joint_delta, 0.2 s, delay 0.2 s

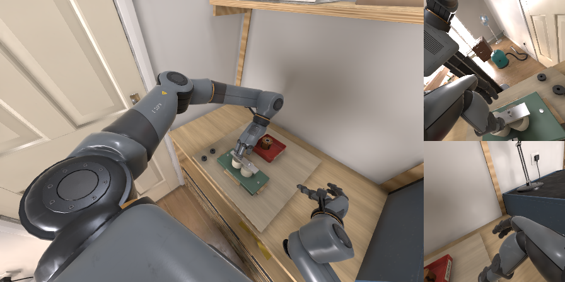R joints -3 40 -46 132 -34 -77 140, 492 -145 169, 70 41 -58, 50 -87 0, 85, tips 17 -4 124, 28 97 125, 6 97 124, -13 40 67. L joints 84 44 -94 65 -61 104 28, 510 139 166, 0 0 -100, 99 -11 0, 41, tips 16 -18 123, 26 -76 125, 6 -75 125, -13 -40 61. Torso joints 677. Base. Camera 116 42 641, 57 37 -73, 55 -84 0

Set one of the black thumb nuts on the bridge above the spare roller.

R499501501501500500500501t500500500i500500500m500500500r500500500 L447637516495554474577503t500501500i500499500m500499500r500500506 B500500500
